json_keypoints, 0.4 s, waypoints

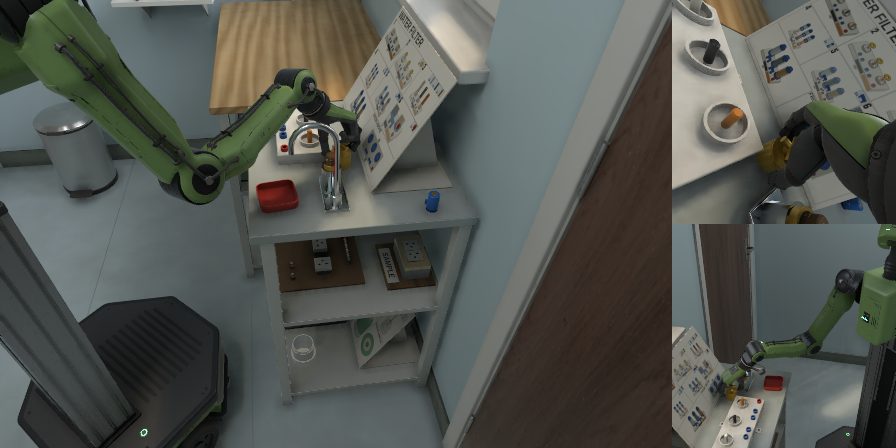R 560 -316 39, -3 -22 -97, 99 -15 0, 58, tips 15 10 124, 24 83 125, 7 83 125, -10 40 66. Base. Camera -195 -845 664, 59 42 -68, 59 -81 1
{"arm": {"points": [563.8, -289.4, 155.7, 521.6, -310.0, 38.5, 598.8, -321.8, 38.8], "thumb": [15.2, 10.0, 124.5], "index": [24.0, 82.9, 125.4], "middle": [6.7, 83.2, 125.3], "ring": [-9.9, 40.1, 65.8]}, "base": [0.0, 0.0, 0.000]}

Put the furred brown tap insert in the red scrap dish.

{"arm": {"points": [563.7, -289.5, 190.5, 522.0, -310.4, 73.4, 598.1, -322.2, 73.7], "thumb": [15.2, 10.1, 124.5], "index": [24.0, 82.0, 125.4], "middle": [6.7, 82.3, 125.3], "ring": [-9.9, 40.1, 65.9]}}
